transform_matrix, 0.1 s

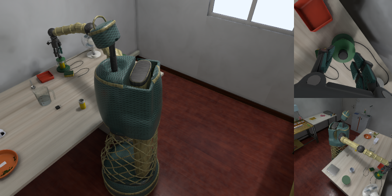R 905 -653 192, 0 0 -100, 11 -99 0, 58. Base. Camera -416 1166 1350, 16 -74 -65, -98 -21 0
matrix: 0.994 0.112 0.003 0.905 0.112 -0.994 -0.001 -0.653 0.003 0.001 -1.000 0.192; gripper: 0.058
base: 0.000 0.000 0.000

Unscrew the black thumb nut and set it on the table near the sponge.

matrix: 0.996 0.095 0.003 0.904 0.095 -0.996 0.000 -0.654 0.003 0.000 -1.000 0.175
